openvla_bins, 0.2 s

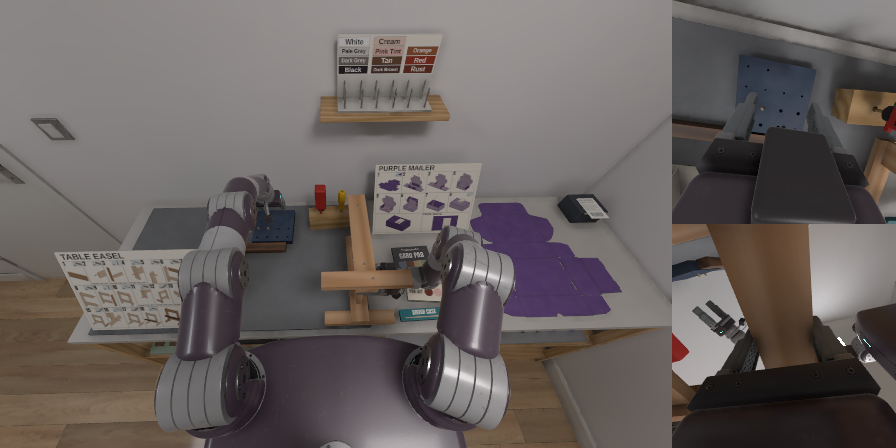R 75 180 833, -100 3 -2, 3 76 -64, 70. L -250 -68 1027, -2 25 97, 100 -2 2, 72. Base. Head -1 53. Camera 931, 0 -60 -80

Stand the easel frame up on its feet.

134 129 127 128 128 128 162 128 128 128 128 128 128 196 130 135 128 128 128
